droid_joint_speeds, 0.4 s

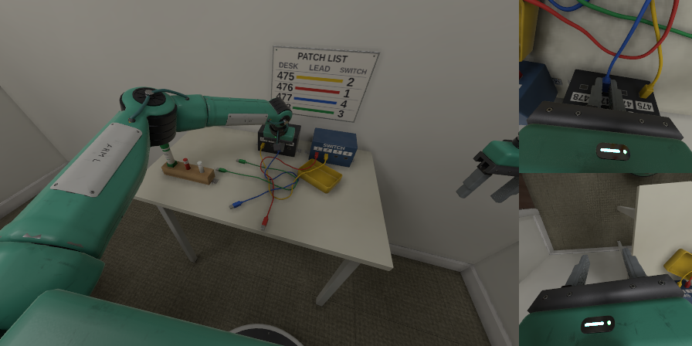R joints 132 70 -122 110 -75 93 -144, 498 -417 206, 0 0 -100, 0 100 0, 60. L joints 97 12 -112 63 -90 59 -133, 798 56 53, 36 -4 -93, 12 99 0, 12. Torso joints 517. Camera 133 14 532, 71 14 -69, 19 -98 0

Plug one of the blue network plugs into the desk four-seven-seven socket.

[-0.01, -0.01, 0.00, -0.02, 0.00, -0.01, -0.01, 0.46, -0.03, -0.03, 0.01, -0.08, -0.01, -0.03, -0.03, 1.00, 0.000]
